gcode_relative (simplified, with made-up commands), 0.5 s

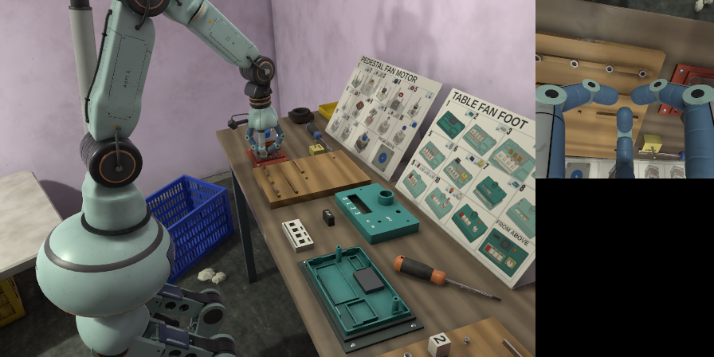R 364 115 98, 0 2 -100, 38 92 1, 17, tips 0 -16 133, 14 8 133, -14 8 133. Base. Camera 107 -934 633, 20 84 -50, 95 -29 -9

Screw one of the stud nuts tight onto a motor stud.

G91 G1 X-7.8 Y-99.2 Z-14.8 A0.0 B0.0 C8.8 S16.2
